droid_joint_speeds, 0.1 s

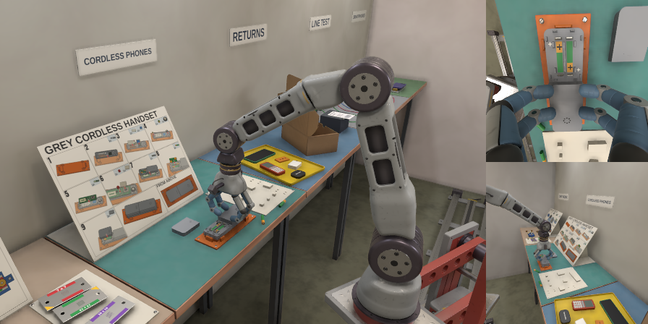R joints 53 12 112 0 55 10, 597 -369 833, 1 -1 -100, 45 -89 1, 33, tips 18 -25 128, 18 24 128, -18 24 128, -18 -25 128. Torso joints 178. Base. Camera 1078 524 1467, -46 -79 -41, -87 50 2

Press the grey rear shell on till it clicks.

[0.00, 0.00, 0.00, 0.00, 0.00, 0.00, 0.74, 0.000, 0.000, 0.000, 0.000, 0.000, 0.000, 0.000, 0.000, 0.000, 0.000, 0.000, 0.000, 0.000, 0.000, 0.000, 0.00]
